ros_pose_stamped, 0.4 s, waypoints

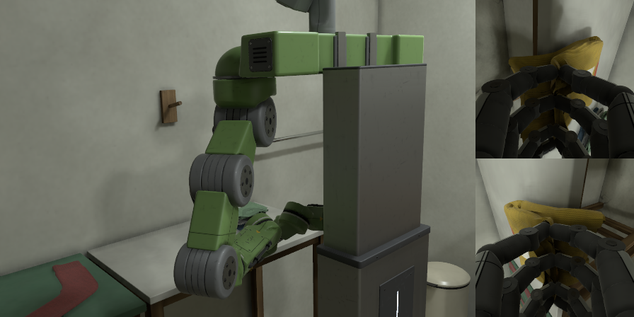R 324 32 30, 77 16 -62, -62 -6 -79, 0, tips 19 -10 145, 18 2 141, -18 5 143, -18 -5 143. L 316 122 30, 79 -2 -61, 61 6 79, 0, tips 18 11 144, 18 -5 142, -18 -4 142, -18 5 143. Base. Camera -649 823 579, 76 -62 -20, -64 -77 -4
right_pose: {position: {x: 0.3241, y: 0.0320, z: 0.0299}, orientation: {x: -0.678, y: 0.590, z: -0.264, w: 0.350}}
right_gripper: {position: 0.0000}
right_thumb: {thumb_x: 0.0188, thumb_y: -0.0101, thumb_z: 0.1448}
right_index: {index_x: 0.0184, index_y: 0.0021, index_z: 0.1414}
right_middle: {middle_x: -0.0184, middle_y: 0.0046, middle_z: 0.1426}
right_ring: {ring_x: -0.0184, ring_y: -0.0047, ring_z: 0.1429}
left_pose: {position: {x: 0.3163, y: 0.1224, z: 0.0300}, orientation: {x: 0.619, y: 0.651, z: 0.296, w: 0.324}}
left_gripper: {position: 0.0000}
left_thumb: {thumb_x: 0.0180, thumb_y: 0.0107, thumb_z: 0.1441}
left_index: {index_x: 0.0184, index_y: -0.0049, index_z: 0.1424}
left_middle: {middle_x: -0.0184, middle_y: -0.0039, middle_z: 0.1424}
left_ring: {ring_x: -0.0184, ring_y: 0.0054, ring_z: 0.1426}
base: {forward: 0.0000, left: 0.0000, turn_left: 0.000}

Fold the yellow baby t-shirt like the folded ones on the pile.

right_pose: {position: {x: 0.3213, y: 0.0317, z: 0.0279}, orientation: {x: -0.678, y: 0.590, z: -0.264, w: 0.349}}
right_thumb: {thumb_x: 0.0189, thumb_y: 0.0114, thumb_z: 0.1323}
right_index: {index_x: 0.0184, index_y: -0.0209, index_z: 0.1259}
right_middle: {middle_x: -0.0184, middle_y: -0.0214, middle_z: 0.1251}
right_ring: {ring_x: -0.0184, ring_y: 0.0213, ring_z: 0.1254}
left_pose: {position: {x: 0.3150, y: 0.1208, z: 0.0280}, orientation: {x: 0.619, y: 0.651, z: 0.296, w: 0.324}}
left_thumb: {thumb_x: 0.0180, thumb_y: -0.0098, thumb_z: 0.1336}
left_index: {index_x: 0.0184, index_y: 0.0211, index_z: 0.1259}
left_middle: {middle_x: -0.0184, middle_y: 0.0211, middle_z: 0.1259}
left_ring: {ring_x: -0.0184, ring_y: -0.0206, ring_z: 0.1261}
base: {forward: -0.0002, left: 0.0001, turn_left: 0.000}
